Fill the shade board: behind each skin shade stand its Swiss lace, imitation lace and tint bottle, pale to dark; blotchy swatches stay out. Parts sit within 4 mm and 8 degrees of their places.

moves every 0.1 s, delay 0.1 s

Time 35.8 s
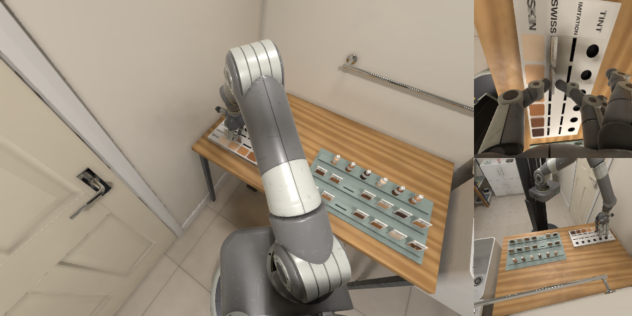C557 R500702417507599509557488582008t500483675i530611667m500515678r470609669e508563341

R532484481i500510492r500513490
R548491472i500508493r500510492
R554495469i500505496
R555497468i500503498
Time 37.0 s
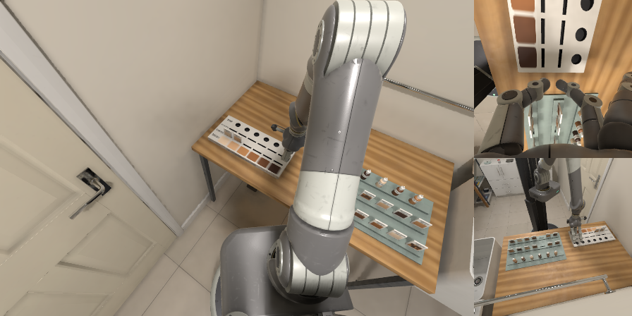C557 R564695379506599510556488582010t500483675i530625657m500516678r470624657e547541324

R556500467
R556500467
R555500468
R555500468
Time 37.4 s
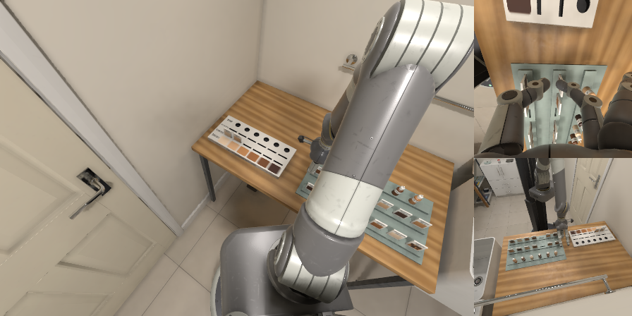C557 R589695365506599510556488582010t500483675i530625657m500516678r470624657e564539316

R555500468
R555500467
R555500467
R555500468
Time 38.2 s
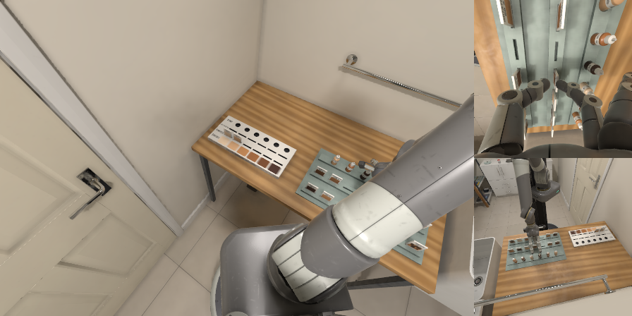C557 R638695336506599509556489582010t500483675i530625657m500516678r470624657e593544294

R555501468
R555501467
R555501468
R551501471
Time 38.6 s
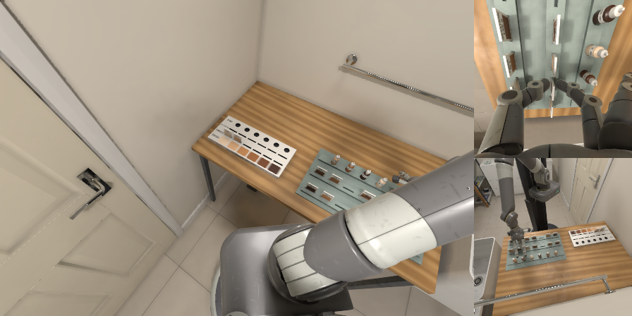C557 R662696321506599509556489582010t500482675i530625657m500516678r470624657e605551283

R544502474
R532503480
R520505488
R511505494
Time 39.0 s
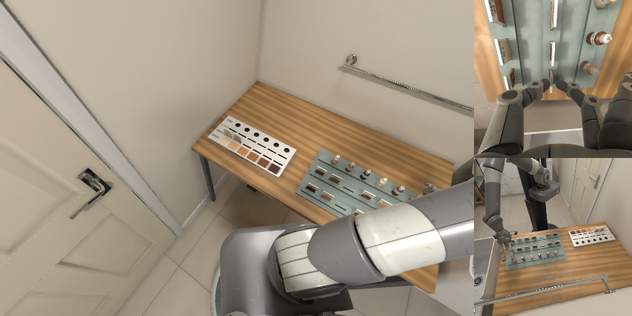C557 R679697311506599510557489582010t500483675i530625657m500516678r470624657e612558278

hold
hold
hold
hold
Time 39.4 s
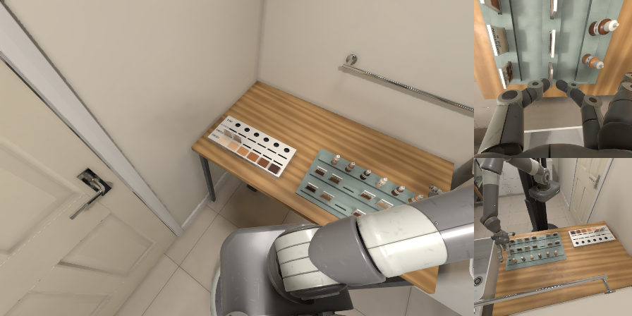C557 R681698310506599510557489582010t500483675i530625657m500516678r470624657e612559278

R500506500
R500512500
R500515500
R500513500
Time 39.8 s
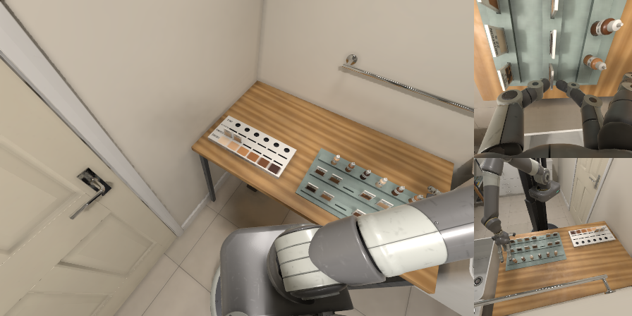C557 R681702310506599509557489582010t500483675i530625657m500516678r470624657e614561278

R499507500
R500502500
hold
hold
Rt500503500m500497500
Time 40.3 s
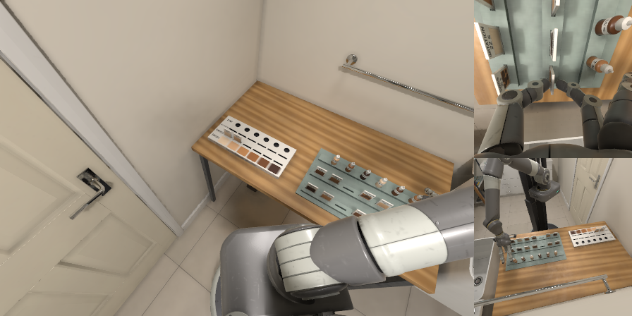C557 R681704310506599509557489582010t500483675i530625657m500516678r470624657e615563278

Rt500504500m500496500
hold
Rt500504500m500496500
Rt500504500m500496500
Rt500501500m500496499
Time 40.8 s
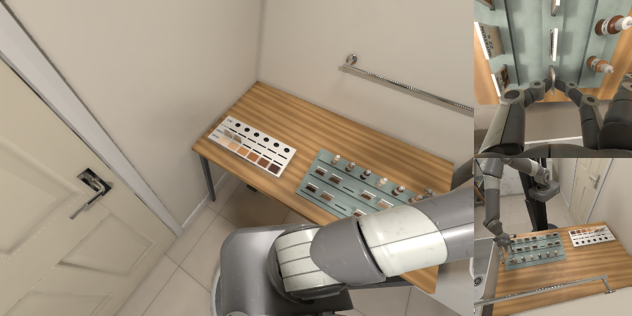C557 R681704310507599509557488582002t500487676i530625657m500512678r470624657e615563278

Rt500506497i500497503m500489495r500495504
Rt500511494i500493506m500481490r500493506
R499499500t500513494i500492507m500480490r500493506
R500491500t500513494i500492506m500480490r500492506
R500480500i500492506r500492506
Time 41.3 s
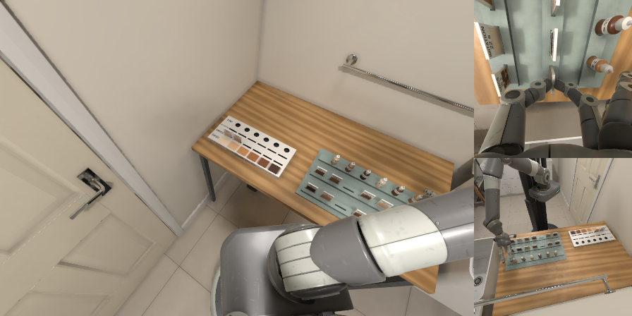C557 R681704310506599509557489582000t500488675i530618663m500510677r470618663e614562278

R499466500i500492506r500492506
R495456502i500492505m500480491r500492505
R482455511i500492505r500492505
R467461520i500496502r500493504
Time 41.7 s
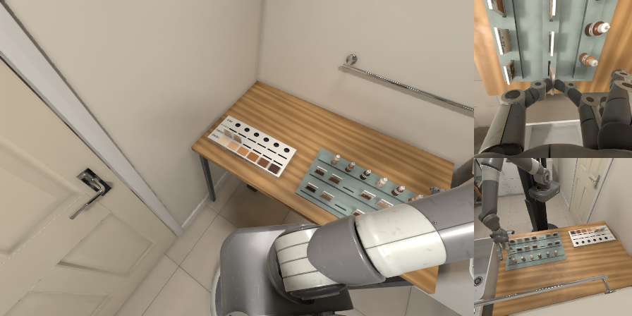C557 R680688311507599510557488582000t500488675i530608670m500510677r470608670e605550278

R455476526i500495503r500492504
R449491529i500495503
R447499531i500494503r500494503
R446500531r500494503
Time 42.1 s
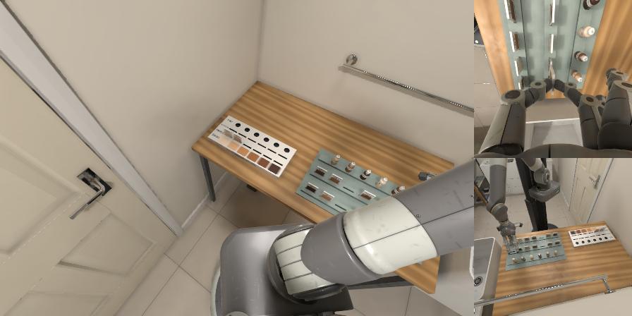C557 R659679323507599510557488582000t500488675i530602673m500510677r470600674e592540284

R446500531
R446500531i500497501
R447500531e477491512
R447500530i500496501
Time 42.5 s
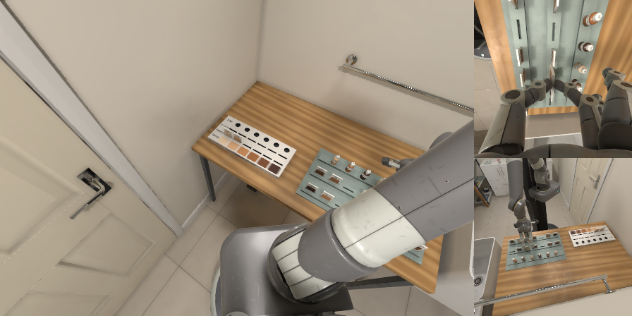C557 R636679336507599509557488582000t500488675i530598675m500510677r470595676e580535290

R446500530
R446500531
R446500531500499501500
R447500531
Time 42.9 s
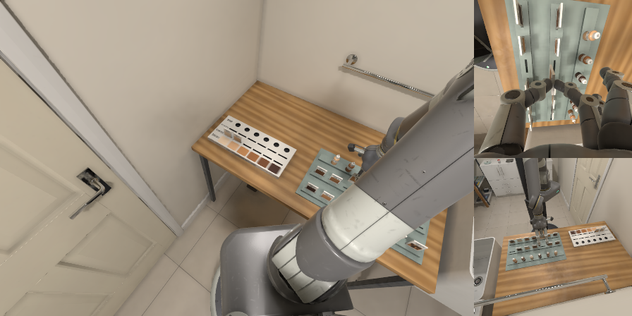C557 R612679350507599509557488582000t500488675i530595676m500510677r470595677e569532297

R447500531
R446500531
R446500531
R447500530
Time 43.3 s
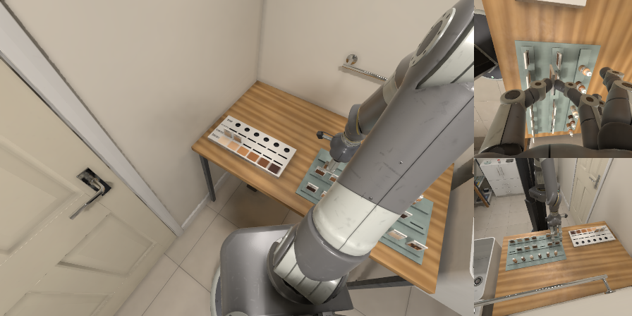C557 R588679364507599509556489582000t500488675i530595676m500510677r470595677e558531304

R447500531
R447501531
R446503531
R447504530
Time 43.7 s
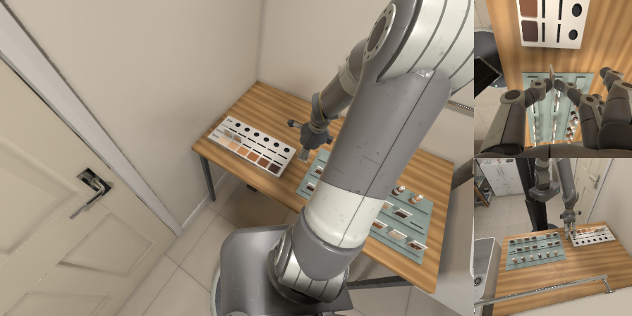C557 R564680378506599509556489582000t500488675i530595676m500510677r470595677e548533313

R447506530e480510521
R447507531e479512523
R448509531e477515524
R448511530e476518524
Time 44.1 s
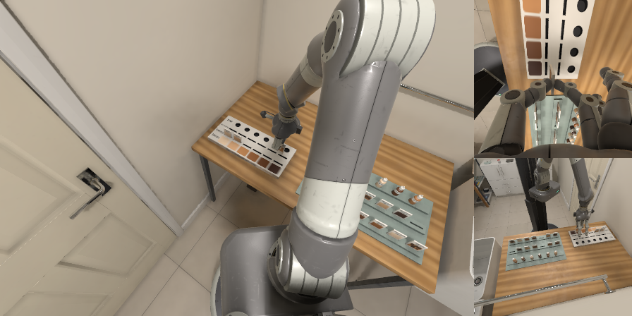C557 R541683392506599509556489582000t500488675i530595676m500510677r470595677e538539323

R449515529e475521525
R452518528e475523525
R460522523e478524523
R470523517e482522519
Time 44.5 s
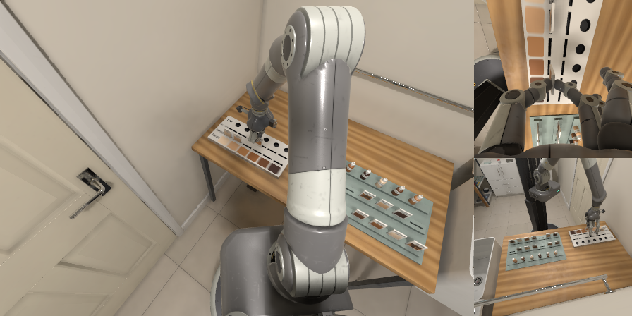C557 R519690404507599509556489582000t500488675i530595676m500510677r470595677e527549334

R483520510e489517514
R493516504e495511509
R498509500e498505504
Re500501501
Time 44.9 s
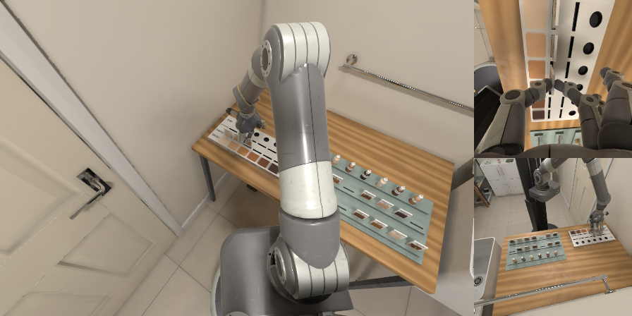C557 R512698408506599509556489582000t500488675i530595676m500510677r470595677e524555339

hold
hold
R501501502
R501502504
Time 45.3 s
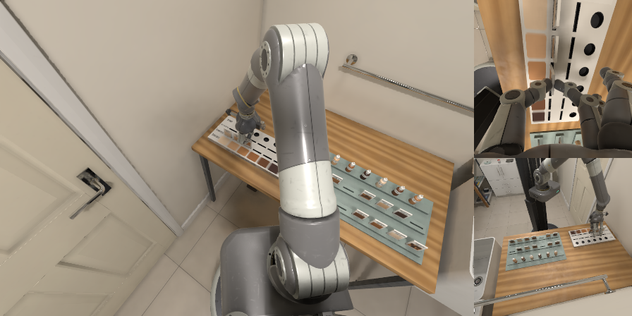C557 R512698408506599509556489582000t500488675i530595676m500510677r470595677e524555339

R501503503
R500503502
R500505500
R500507500
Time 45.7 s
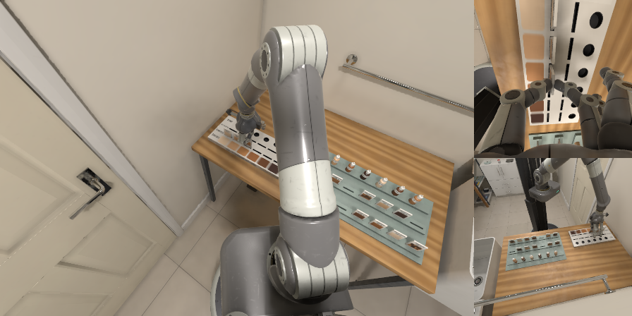C557 R512700409506599509556489582000t500488675i530595676m500510677r470595677e524556340

R500509500500501499500
R500508500
R500505500500500500500
R501501500
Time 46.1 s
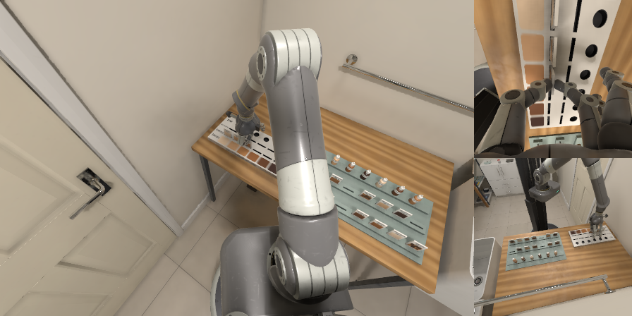C557 R512703409507599509557488582000t500488675i530595676m500510677r470595677e523558342

hold
hold
Rt500510496m500485493
Rt500503499m500495498
Rt500499500m500501500
